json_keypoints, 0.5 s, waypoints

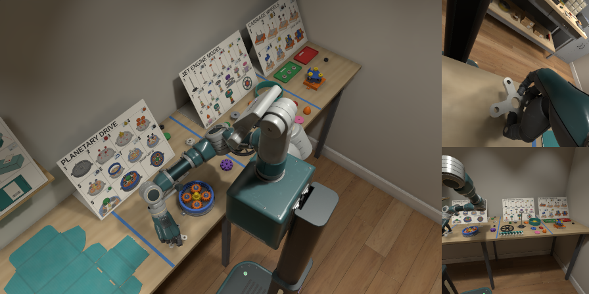R 331 132 30, 0 0 -100, -92 40 0, 19, tips 17 23 106, 17 70 108, 6 44 64, -10 41 57, -22 41 52. Base. Camera -150 525 1351, 34 -51 -79, -83 -56 0
{"arm": {"points": [330.6, 132.3, 149.8, 348.4, 124.5, 29.7, 312.7, 140.2, 29.8], "thumb": [17.1, 22.9, 106.3], "index": [16.9, 69.6, 107.7], "middle": [6.4, 44.2, 64.0], "ring": [-10.2, 40.9, 57.4], "little": [-21.6, 40.9, 51.9]}, "base": [0.0, 0.0, 0.000]}

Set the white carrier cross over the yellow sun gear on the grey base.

{"arm": {"points": [347.2, 51.6, 204.0, 353.0, 40.9, 84.0, 340.2, 61.4, 84.0], "thumb": [17.3, 28.8, 104.9], "index": [18.0, 61.7, 105.0], "middle": [6.4, 45.0, 62.8], "ring": [-10.0, 42.3, 56.0], "little": [-21.1, 40.7, 51.9]}, "base": [0.0, 0.1, 0.000]}
